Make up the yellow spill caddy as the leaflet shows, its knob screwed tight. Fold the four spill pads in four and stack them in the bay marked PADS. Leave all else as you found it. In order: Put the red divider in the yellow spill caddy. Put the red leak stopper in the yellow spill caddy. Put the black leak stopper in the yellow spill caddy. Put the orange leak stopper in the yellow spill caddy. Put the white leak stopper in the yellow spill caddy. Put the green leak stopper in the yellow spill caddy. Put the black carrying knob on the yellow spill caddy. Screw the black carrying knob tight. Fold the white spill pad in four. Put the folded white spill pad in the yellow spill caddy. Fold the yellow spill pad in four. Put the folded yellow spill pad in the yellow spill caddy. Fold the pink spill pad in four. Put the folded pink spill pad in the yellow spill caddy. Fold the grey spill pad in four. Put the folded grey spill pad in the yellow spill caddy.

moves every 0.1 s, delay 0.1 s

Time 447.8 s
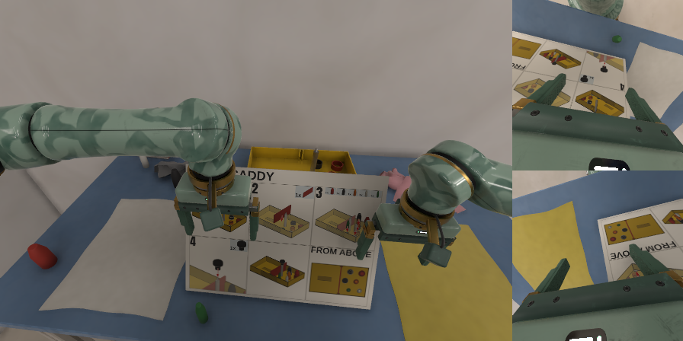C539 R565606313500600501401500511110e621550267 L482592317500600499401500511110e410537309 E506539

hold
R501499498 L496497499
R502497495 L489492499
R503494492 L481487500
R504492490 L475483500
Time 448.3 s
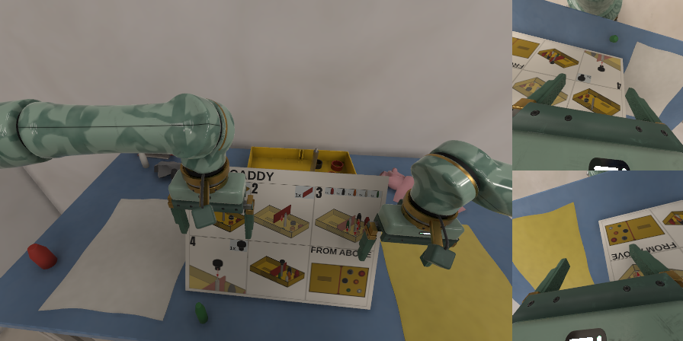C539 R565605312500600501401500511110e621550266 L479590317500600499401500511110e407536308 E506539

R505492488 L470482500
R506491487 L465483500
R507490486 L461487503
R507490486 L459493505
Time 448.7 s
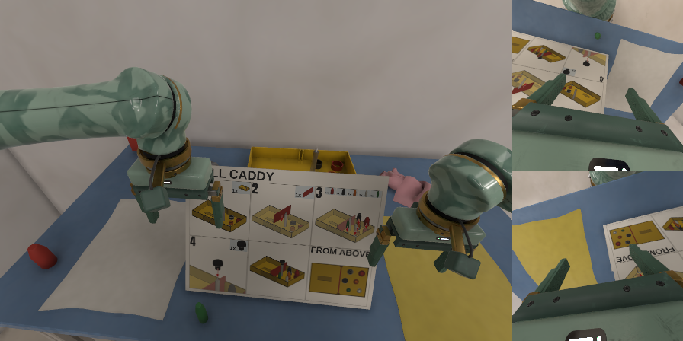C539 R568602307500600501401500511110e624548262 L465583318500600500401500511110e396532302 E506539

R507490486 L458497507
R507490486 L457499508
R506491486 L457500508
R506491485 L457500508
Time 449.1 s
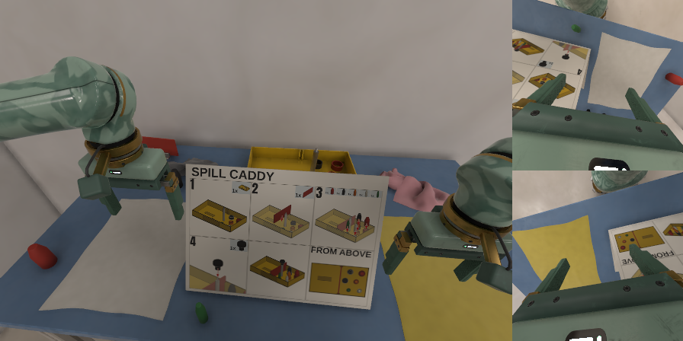C539 R570598302500600501401500511110e628546256 L449581321501600499401501511110e382533292 E506539

R507490486 L457500508500500502500
R507490486 L457500508
R507491486 L458500508
R507491486 L458500508
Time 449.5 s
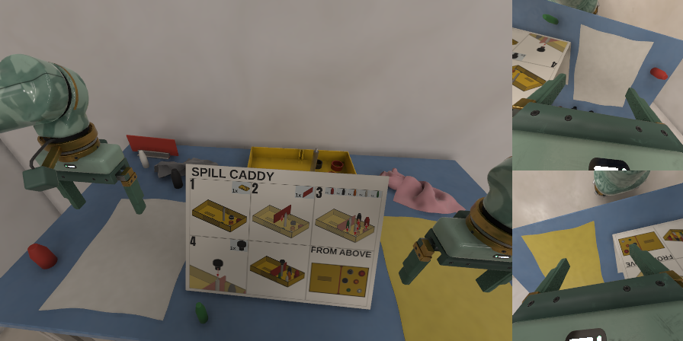C539 R573593295500600501401500511110e630544250 L428582325500600499401500511110e373536281 E506539

R507490486 L457500507
R506490486 L457500507
R506491487 L460499507
R506492488 L463499507500499501500
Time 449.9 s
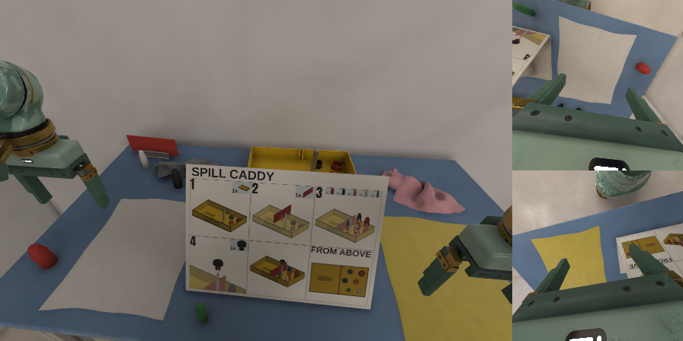C539 R576589289500600501401500511110e632542244 L410582329500600499401500511110e368538272 E506539

R505493490 L469500506
R504495492 L477500504
R503497495 L486500502
L494500501
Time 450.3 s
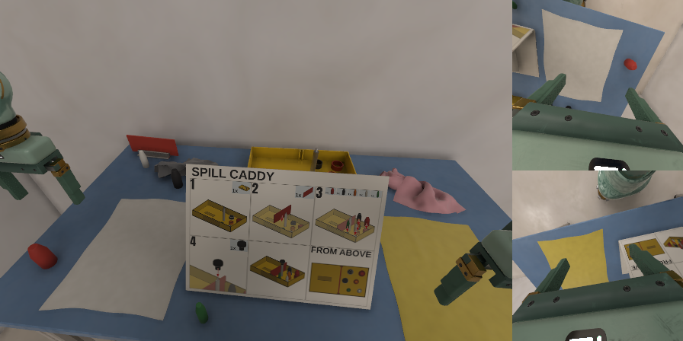C539 R578587285500600501401500511110e634541238 L399582332500600499401500511110e366539268 E506539

hold
hold
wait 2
E503500
E521502
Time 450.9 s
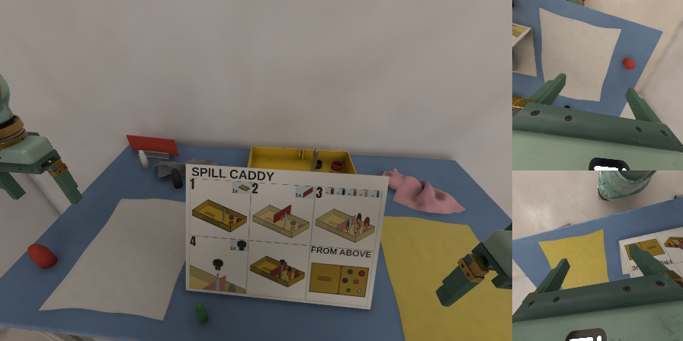C539 R578587285500600501401500511110e634541238 L397582332500600500401500510110e365539268 E506539

E548506
E571508
E575509
E555506
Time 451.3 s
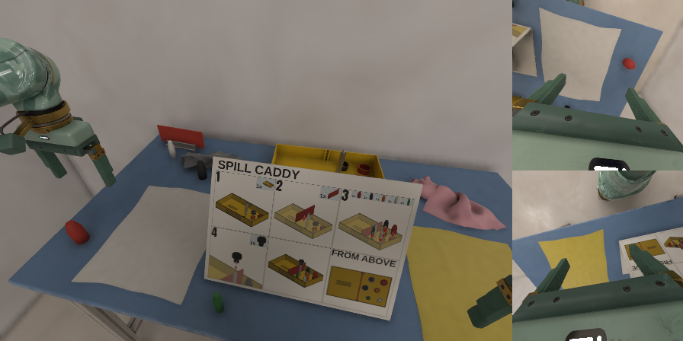C541 R586586271500600501404500527110e633540216 L415581347500600500403500526110e373538288 E515540

hold
hold
hold
hold
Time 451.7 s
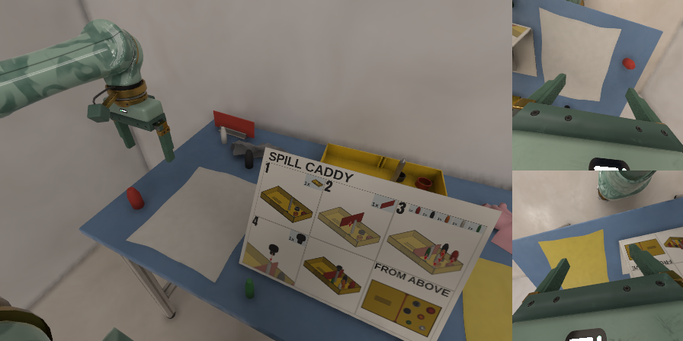C542 R592586254500600501410500544110e629540191 L438581360500600500410500544110e386538311 E526541

hold
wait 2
B500503496
B500509488
B501516479
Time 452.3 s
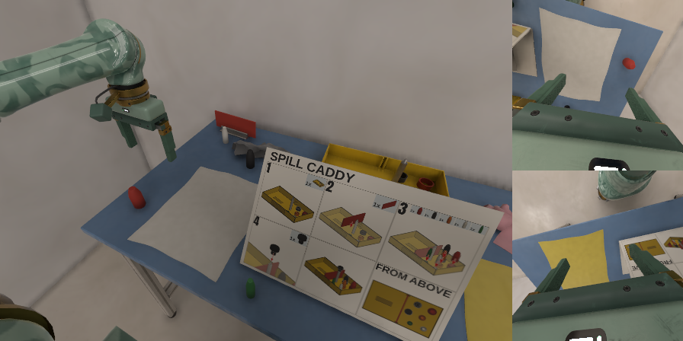C542 R592586254500600501411500545110e628540191 L439581360500600500410500544110e386538311 E526541

B502524470
B502531461
B503537452
B504543446
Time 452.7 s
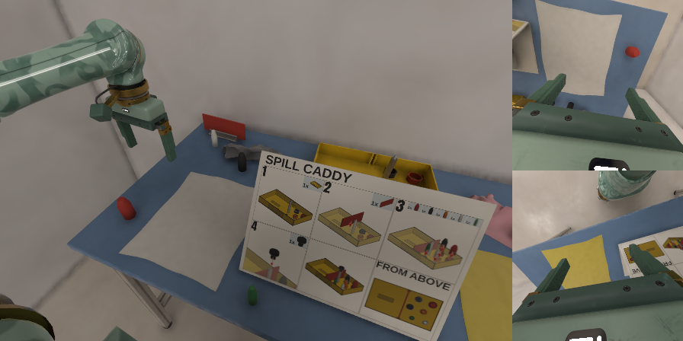C542 R592586254500600501411500545110e628540191 L439581360500600500410500544110e386538311 E526541

B505547440
B505551435
B505553431
B506555429
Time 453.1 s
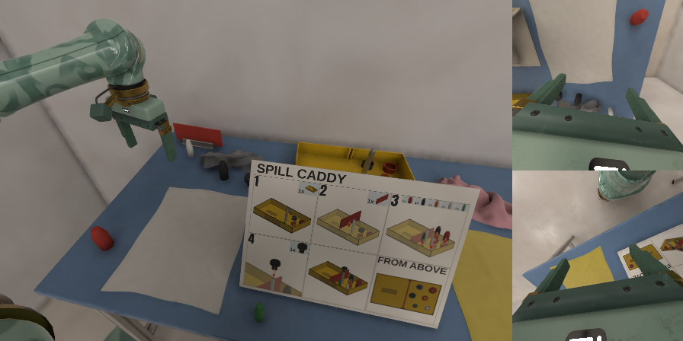C542 R593586254500600501411500545110e628540191 L439581360500600500410500544110e387538311 E526541

B506556429
B506555429
B505553432
B505551435
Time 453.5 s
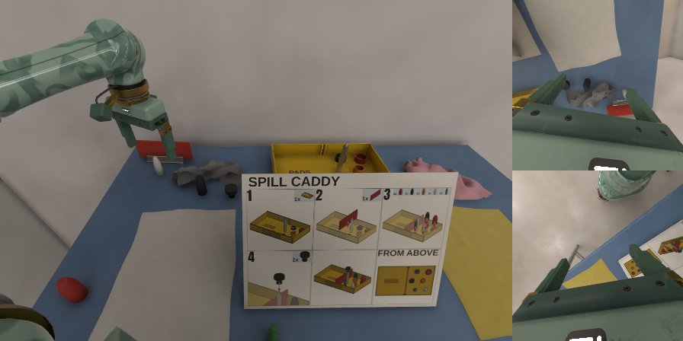C542 R593586254500600501411500545110e629540191 L439581360500600500410500544110e387538311 E526541

B505547440
B504542446
L501499500 B503537453
B502531461
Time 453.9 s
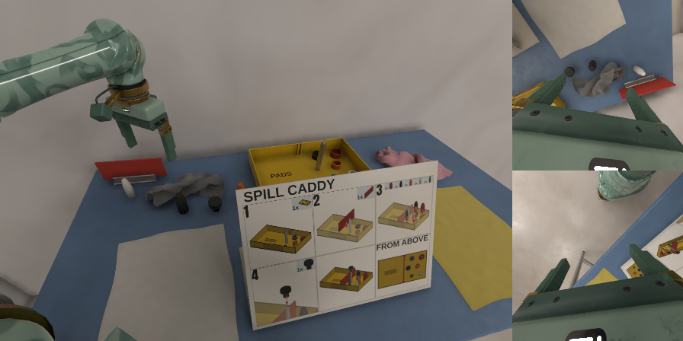C542 R593586254500600501411500545110e629540190 L439581360500600500410500544110e387538311 E526541

B501524470
B501516479
B501509489
R501500499
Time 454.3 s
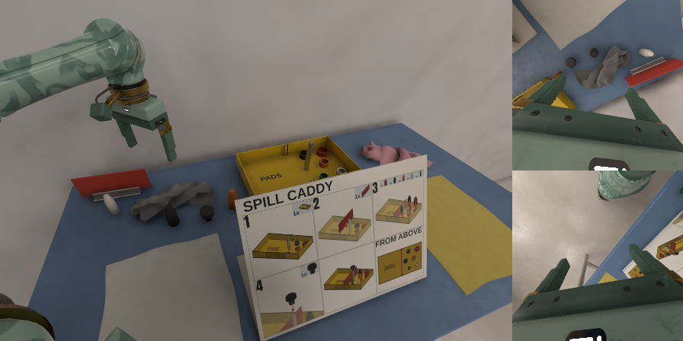C542 R593586254500600501411500545110e628540190 L439581360500600500410500544110e387538312 E526541

hold
hold
hold
hold
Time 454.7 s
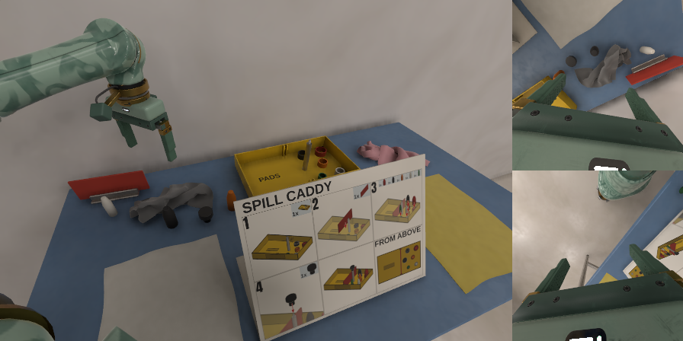C542 R592586254500600501411500545110e628540191 L439581360500600500410500544110e387538311 E526541

hold
hold
L495501501500503500460
L488504504500506500460
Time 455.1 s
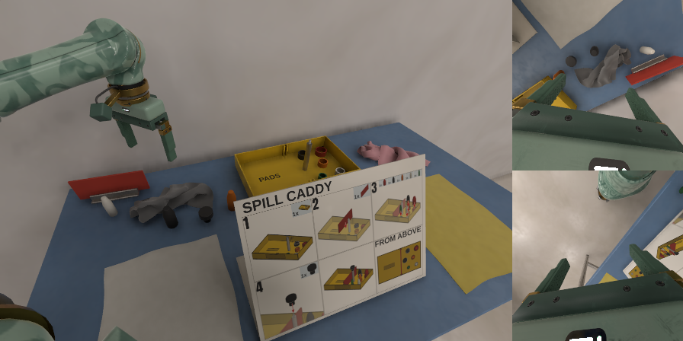C542 R592586254500600501411500545110e628540191 L439581361500600500410500545108e387538311 E526541

L482506506500508500460
L478507507500511500469
L475508508500513500500
L473509509500514500500
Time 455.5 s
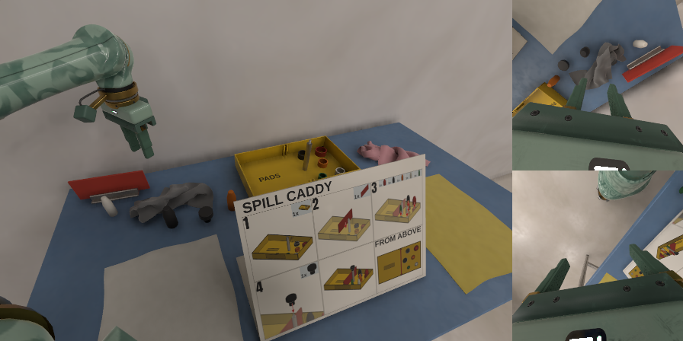C542 R592586254500600501411500545110e628540191 L431584364500600500418500557039e384539309 E526541

L472510509500514501500
L472510509500514501500
L471509509500515500500
L472509509500515500500
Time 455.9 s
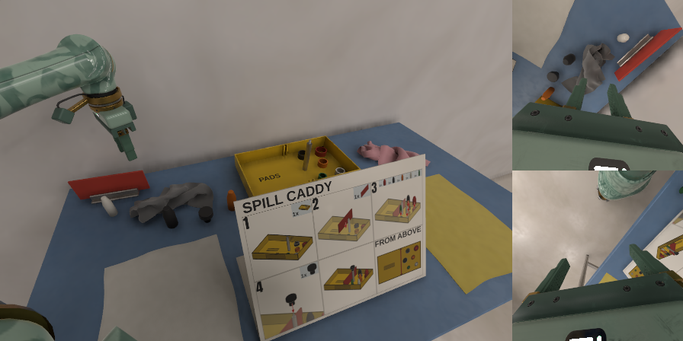C542 R592586254500600501411500545110e628540191 L419588368500600499432500573039e382540306 E526541

L472509510500514500500
L472509509500514500500
L472509509501515501500
L472510509501515501500
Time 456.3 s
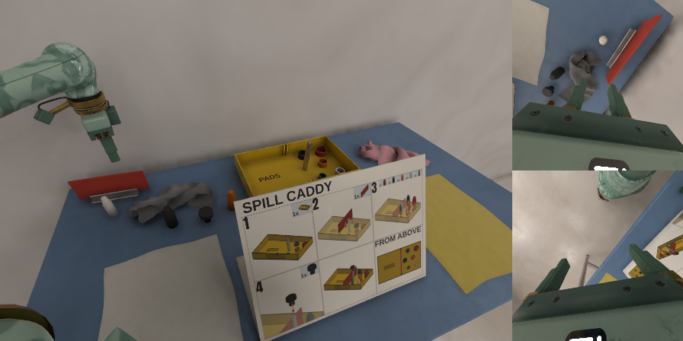C542 R592586254500600501411500545110e628540191 L406592373500600499450501587039e381541305 E526541

L472509509500514500500
L472510509500514500500
L475514509500512500500
L478519508500510501500
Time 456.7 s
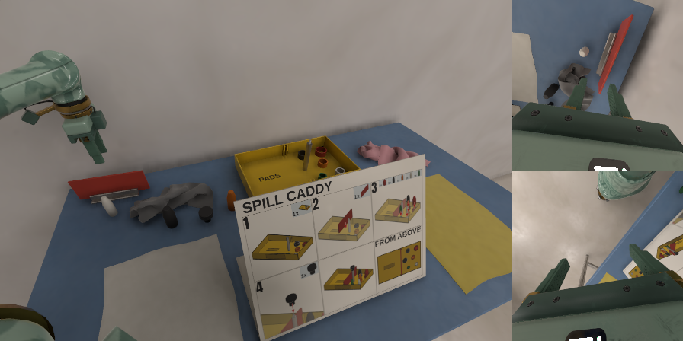C542 R592586254500600501411500545110e628540191 L394597377501600500469500595039e381542305 E526541

L484524507500506501500
L488528506
L492525505
L495518503501500500500
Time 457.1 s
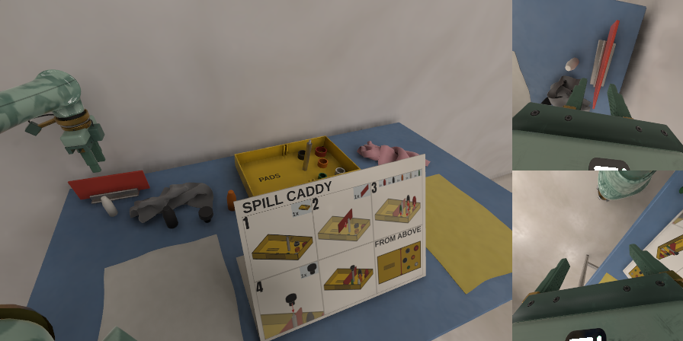C542 R592586254500600501411500545110e628540191 L388608380500600499476501597039e384545308 E526541

L498509501
hold
L500500500
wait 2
L500502500
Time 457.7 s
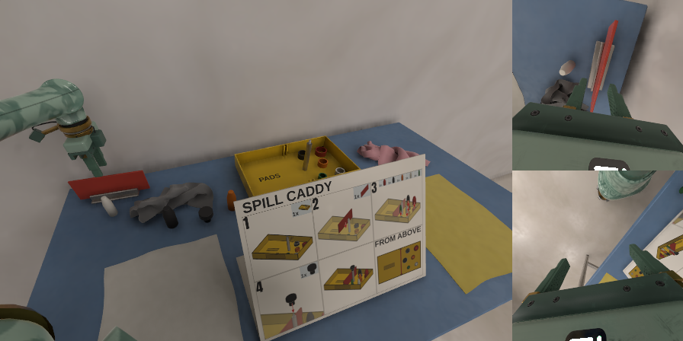C542 R592586254500600501411500545110e628540191 L387612381500600500476500597039e385546309 E526541

L500505501
L500509503
L500512503
L500513502500500501500
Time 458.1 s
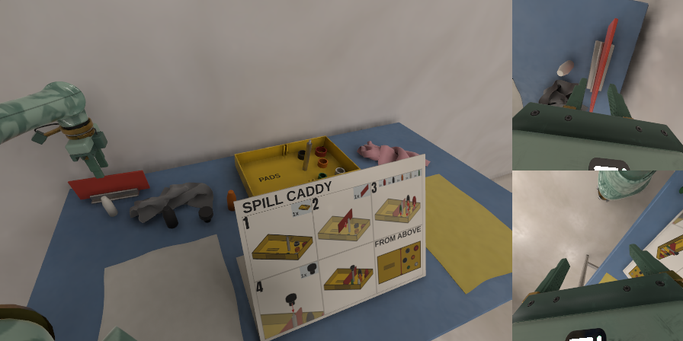C542 R592586254500600501411500545110e628540191 L387614382500600500476500597039e386547310 E526541

L500514502
L500514501
L500513500
L500510499
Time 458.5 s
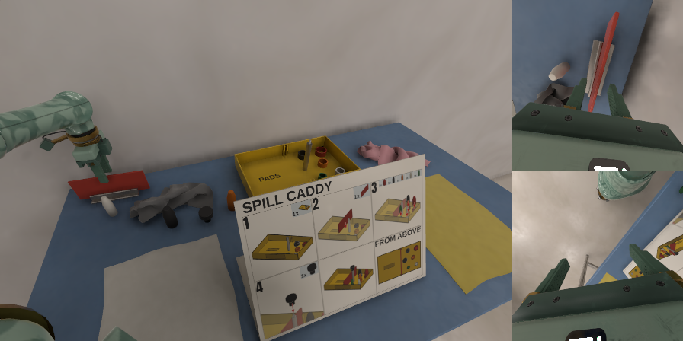C542 R592586254500600501411500545110e628540191 L387621383500600500476500597039e388550312 E526541

L500507499
hold
L500501500
hold
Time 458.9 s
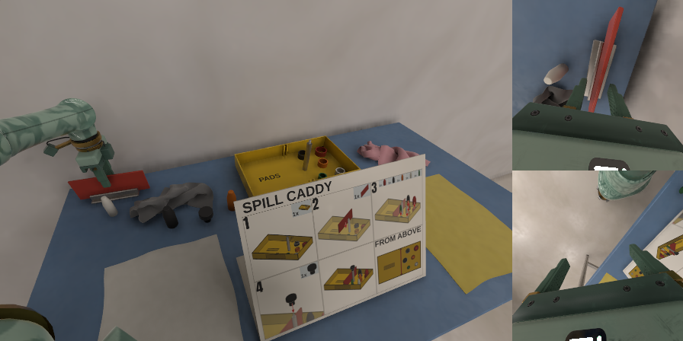C542 R592586254500600501411500545110e628540191 L387624383499600500476500597039e389551312 E526541

hold
L500499499500500500461
hold
hold
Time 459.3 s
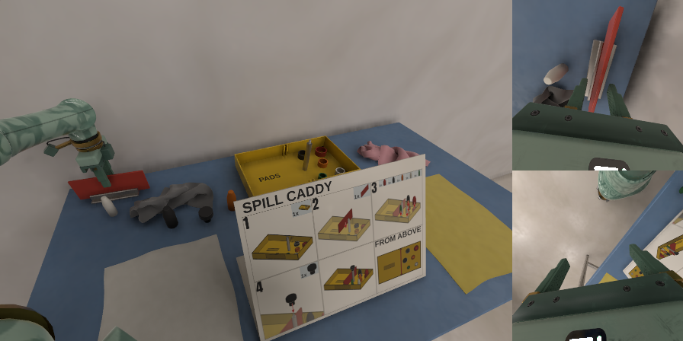C542 R592586254500600501411500545110e628540191 L387624383499600500476500597021e389551312 E526541

hold
hold
hold
L500491500
L500482500
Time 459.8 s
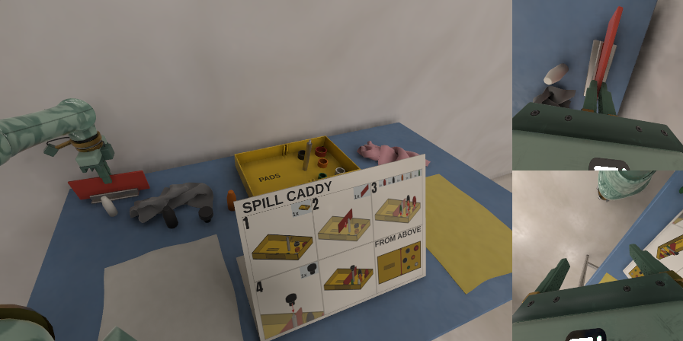C542 R592586254500600501411500545110e628540191 L387624383499600500476500597005e389551312 E526541

L500472500
L501466499
L505463496500498499500
L511464492500495499500
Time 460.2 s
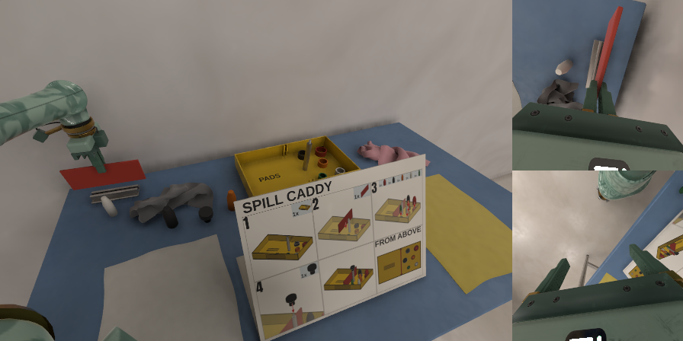C542 R592586254500600501411500545110e628540191 L387611382499600500476500597005e386547310 E526541

L520468486500492500500
L528473481500489500500
L531475479500487499500
L529477480499487499500
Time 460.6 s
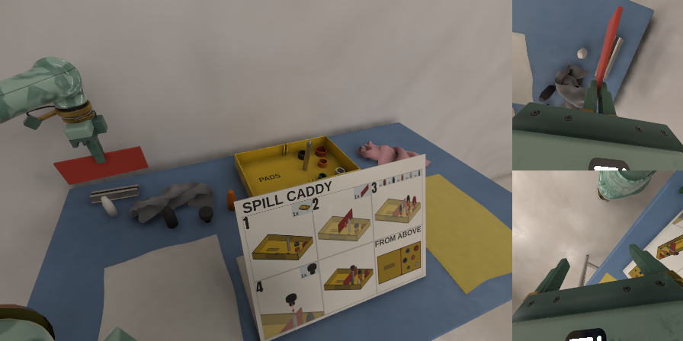C542 R592586254500600501411500545110e628540191 L395599377499600501465499594005e381543305 E526541

L523484486499486499500
L517491493500485499500
L512496498500485499500
L509498500500485499500
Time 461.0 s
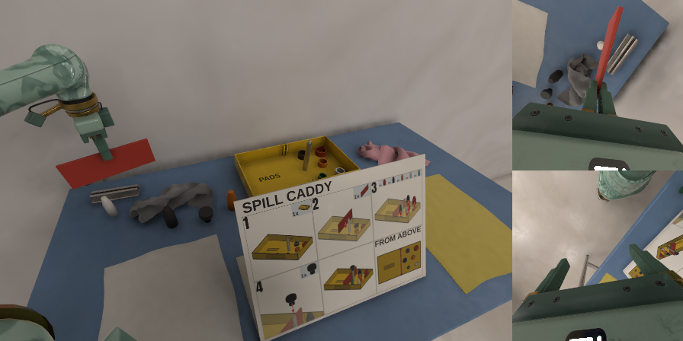C542 R592586254500600501411500545110e628540191 L405592370500600500444500583005e379541302 E526541

L507499500500485500500
L507499500500485500500
L508498501500485500500
L508498501500484500500
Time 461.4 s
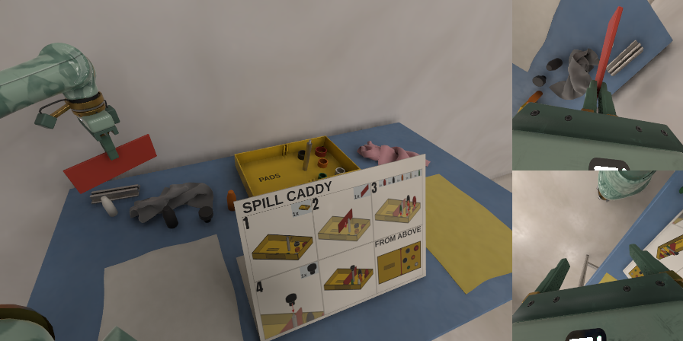C542 R592586254500600501411500545110e628540191 L409592371500600500426500568005e380541303 E526541

L508499501500484500500
L507499501500485500500e501496503
L507498500501485500500
L508498500501485499500
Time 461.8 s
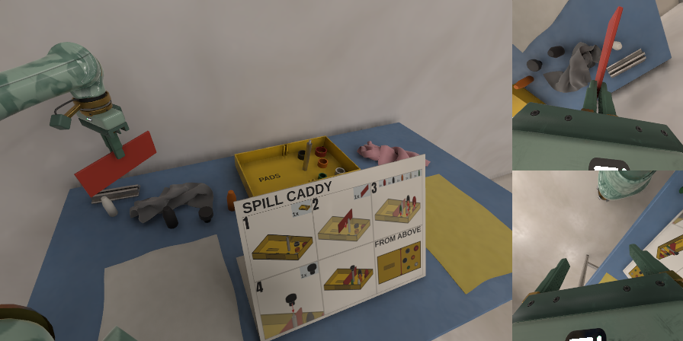C542 R592586254500600501411500545110e628540191 L412591371500600500412500548005e381541305 E526541

L508499500500485500500
L507499501500485500500
L507499501500485500500
L507498501500485500500
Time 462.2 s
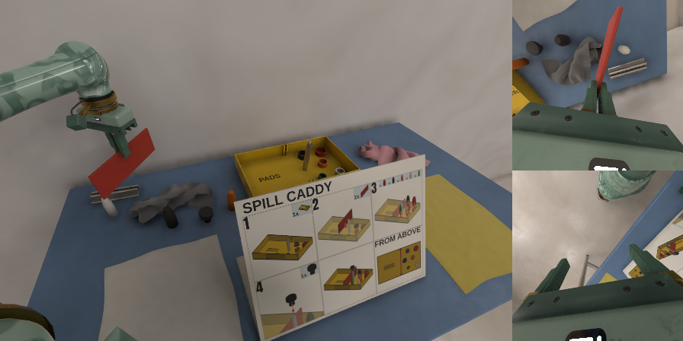C542 R592586254500600501411500545110e628540191 L415591371500600500404500529005e382541306 E526541

L507498501501485500500
L508499501501484500500
L508499500500484499500
L507498500500485499500
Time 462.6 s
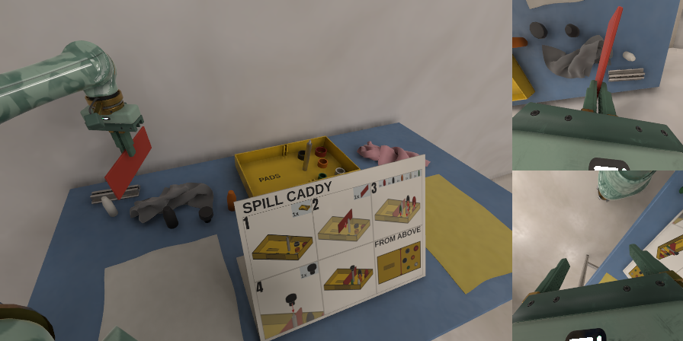C542 R592586254500600501411500545110e628540191 L419591372500600500400500503005e383541308 E526541

L507498501500485500500
L507498501500485500500
L507498501501485500500
L508498501501485500500
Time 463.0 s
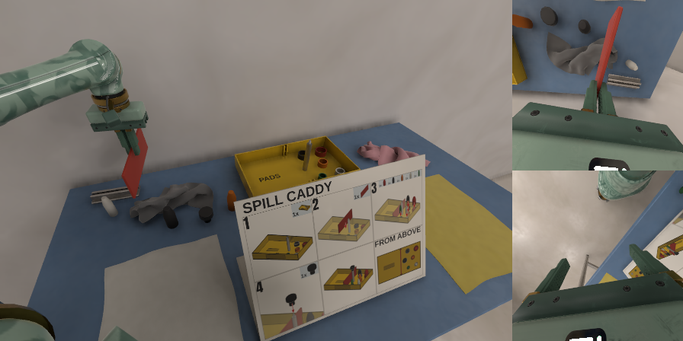C542 R592586254500600501411500545110e628540191 L422590372500600500402500480005e385541309 E526541

L508499500500485500500
L507499500500485500500
L506498501500486500500
L506498501500487500500
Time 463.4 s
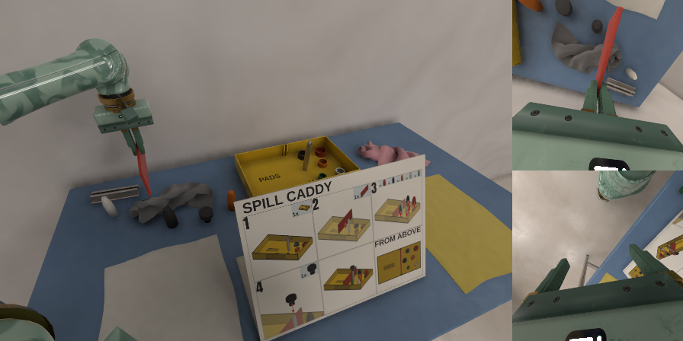C542 R592586254500600501411500545110e628540191 L424590373500600500408500460005e386541311 E526541

L505499500500490500500
L504499499500493500500
L502499499500496500500
hold
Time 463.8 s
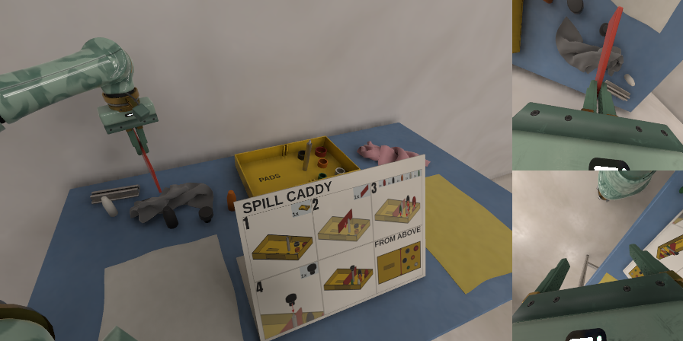C542 R592586254500600501411500545110e628540191 L427590373500600500416500445005e387540312 E526541

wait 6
B501500499
B504497497
L500499500 B508494494
B511491490
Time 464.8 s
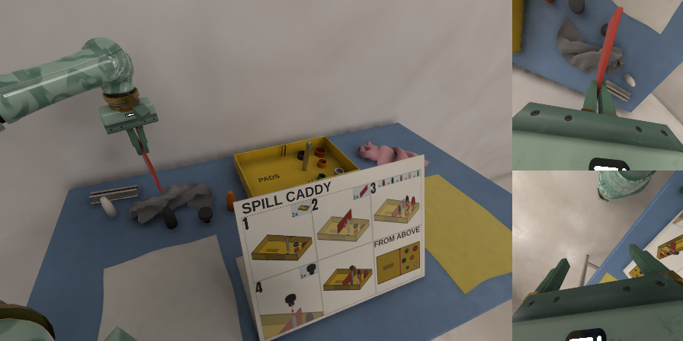C542 R593586254500600501411500545110e629540191 L427590373500600500416500445005e388540312 E526541

B515487487
B519484485
B522483482
B524481479
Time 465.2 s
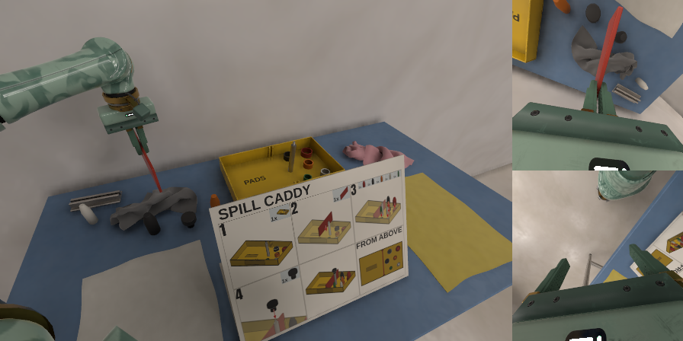C542 R593586254500600501411500545110e629540191 L427590373500600500416500445005e388540312 E526541

B526478478
B528476477
B529476475
B529476475
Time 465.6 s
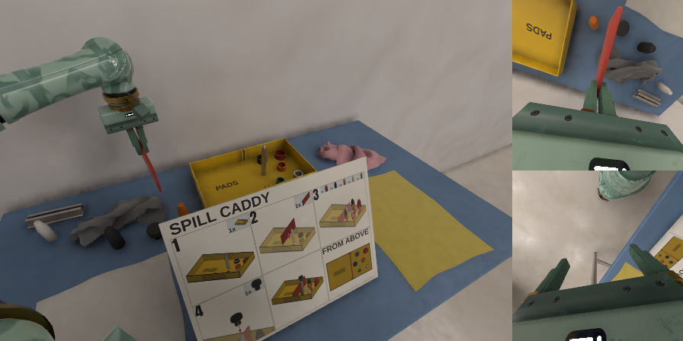C542 R593586254500600501411500545110e629540191 L427590373500600500416500445005e388540312 E526541

B529476475
B529476476
B528477477
B526478478
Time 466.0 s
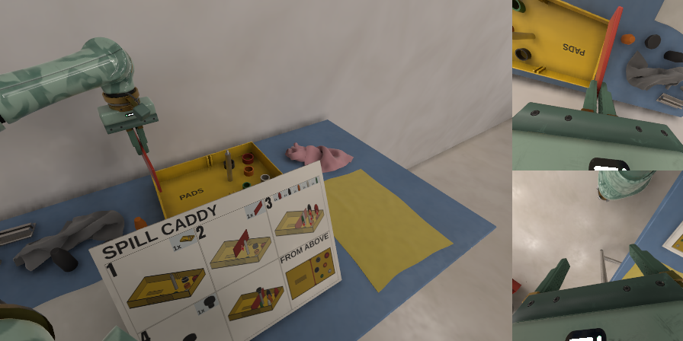C542 R592586254500600501411500545110e630540190 L427590373500600500416500445005e390540314 E526541

B524480480
B521483482
B518486485
B514488488
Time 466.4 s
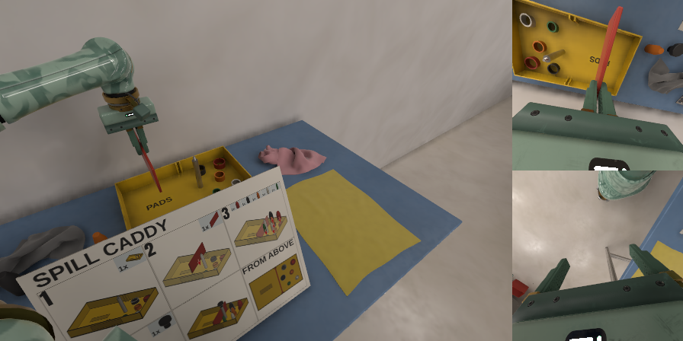C542 R592586254500600501411500545110e628540191 L427590373500600500416499445005e387540312 E526541

B510491491
B507495494
hold
hold
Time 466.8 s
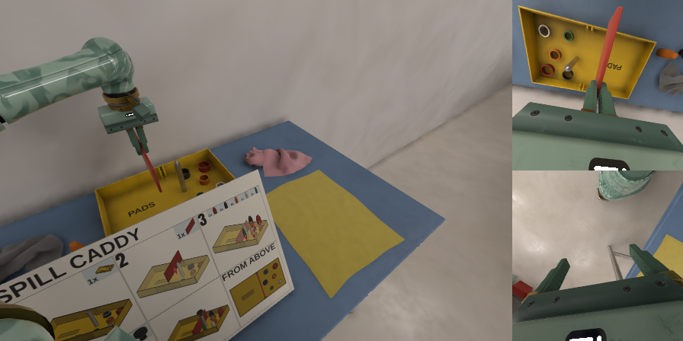C542 R592586254500600501411500545110e628540191 L427590373499600500416499445005e387540312 E526541

hold
hold
hold
hold
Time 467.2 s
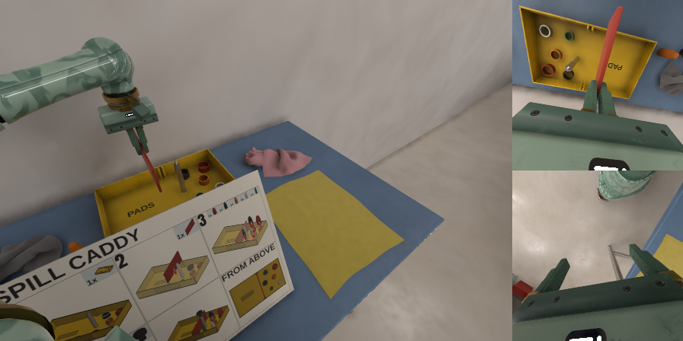C542 R593586254500600501411500545110e629540191 L427590373500600500416500445005e387540312 E526541

hold
hold
hold
hold
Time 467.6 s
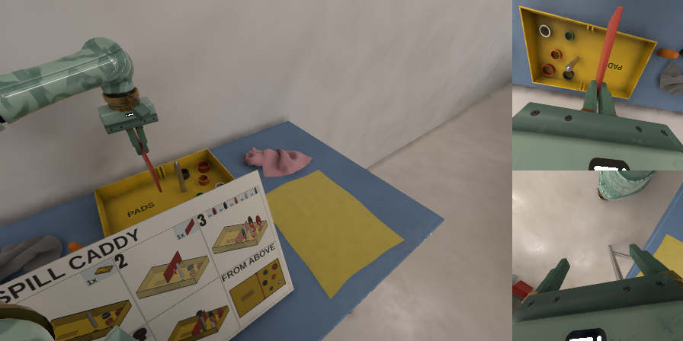C542 R592586254500600501411500545110e628540191 L427590373500600500416500445005e387540312 E526541

L502503502
L504507505
L506511507499499499500
L508513509
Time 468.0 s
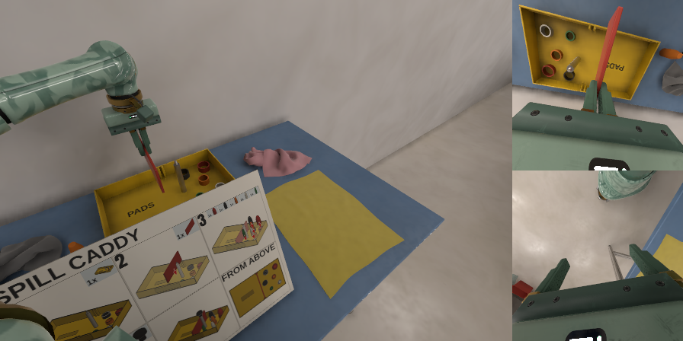C542 R592586254500600501411500545110e628540191 L428592374500600499416500445005e388541313 E526541

L509515511
L510517511500499499500
L508519509499499499500
L505521507
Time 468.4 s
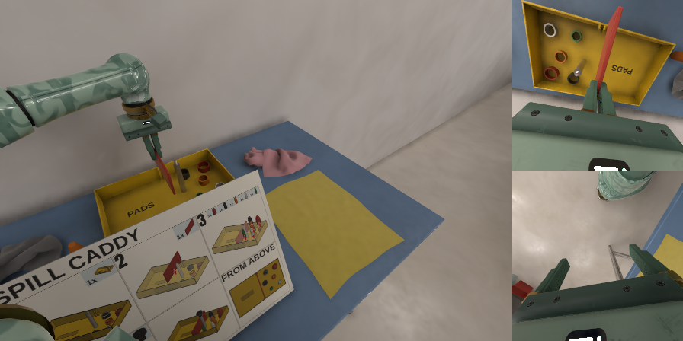C542 R592586254500600501411500545110e628540191 L432599379501600498417500444005e393543317 E526541

L503520504
L501518500
L500515499
L500511499
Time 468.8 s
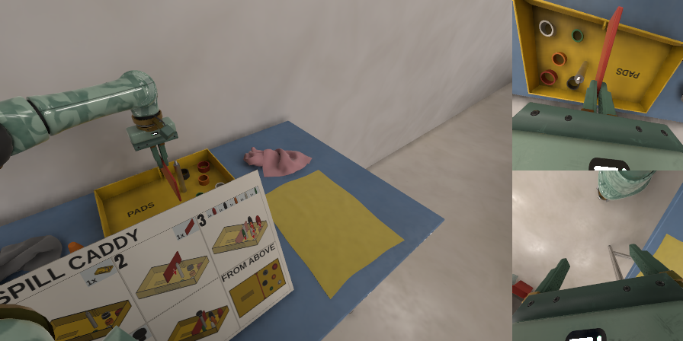C542 R592586254500600501411500545110e628540191 L433608380501600497417500444005e396546319 E526541

hold
L499501500
hold
hold
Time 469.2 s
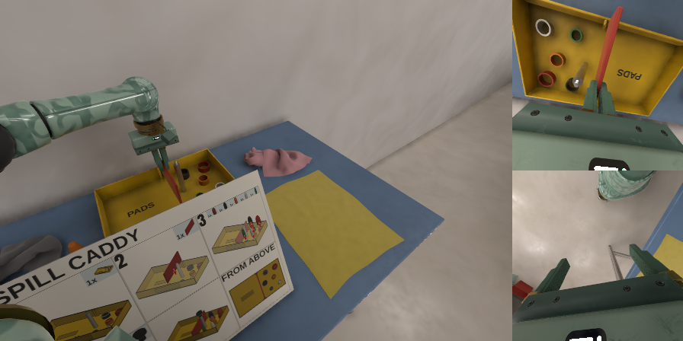C542 R592586254500600501411500545110e628540191 L433611381502600497417500444005e396547319 E526541

hold
L501500499
L501501500
L500503500
L500503500
L500503499
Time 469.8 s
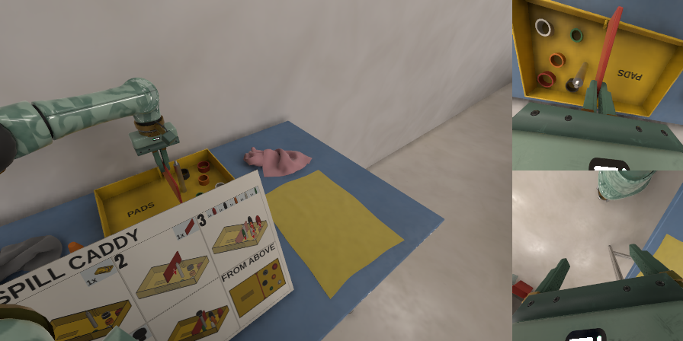C542 R592586254500600501411500545110e628540191 L433612381502600497417500444005e396548319 E526541

L500502499
L500502499
L500503500
L500503500
